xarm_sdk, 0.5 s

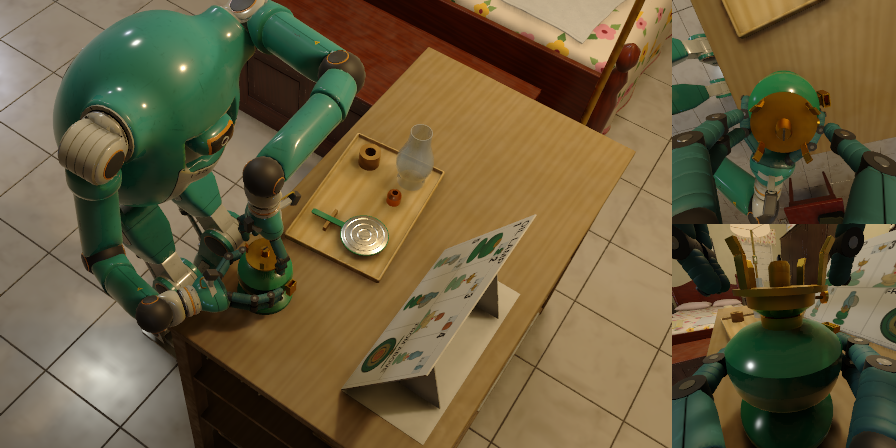R 413 -166 877, 45 89 -6, 90 -45 1, 108, tips 0 -64 146, 12 62 147, -12 61 147. L 416 -159 956, 1 1 -100, 95 -31 0, 88, tips 0 54 145, 12 -52 147, -12 -52 146. Base. Camera 951 -858 2282, -28 51 -81, 82 56 7
right.set_servo_cartesian([412.9, -165.5, 876.9, 175.1, -86.4, 68.4])
right.set_gripper_position(728)
right.move_thumb(0.0, -63.8, 146.2)
right.move_index(11.5, 61.7, 147.4)
right.move_middle(-11.5, 61.0, 147.2)
left.set_servo_cartesian([416.1, -159.1, 956.0, 179.9, -0.7, 71.7])
left.set_gripper_position(595)
left.move_thumb(0.0, 53.5, 145.4)
left.move_index(11.5, -51.8, 146.7)
left.move_middle(-11.5, -51.8, 146.5)
base.move(0.0, 0.0, 0.0)

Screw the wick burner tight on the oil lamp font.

right.set_servo_cartesian([412.9, -165.3, 877.0, 179.4, -86.3, 64.3])
right.set_gripper_position(627)
right.move_thumb(0.0, -42.2, 148.4)
right.move_index(11.5, 42.1, 149.7)
right.move_middle(-11.5, 42.3, 149.0)
left.set_servo_cartesian([416.3, -159.8, 952.1, 179.4, -0.4, 139.8])
left.set_gripper_position(592)
left.move_thumb(0.0, 52.0, 145.4)
left.move_index(11.5, -51.7, 146.6)
left.move_middle(-11.5, -51.5, 146.4)
base.move(0.0, 0.2, 0.0)
